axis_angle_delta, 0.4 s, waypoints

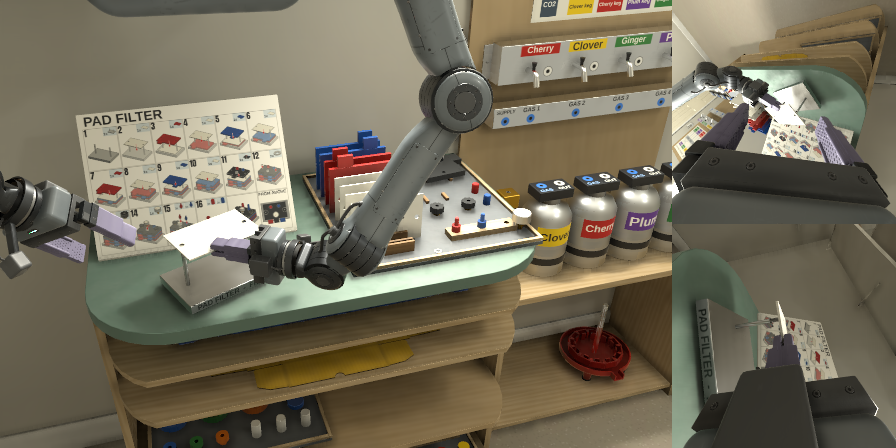R 40 26 110, 41 91 0, 0 0 100, 3. L -138 175 244, 41 -54 -73, 35 84 -43, 94. Base. Camera -954 -77 735, 85 -9 -51, -12 -99 -1

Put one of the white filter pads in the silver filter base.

right position: 0.0 0.1 -1.8; gripper: 0.0
left position: 0.0 0.0 0.0
base: 0.0 0.0 0.0
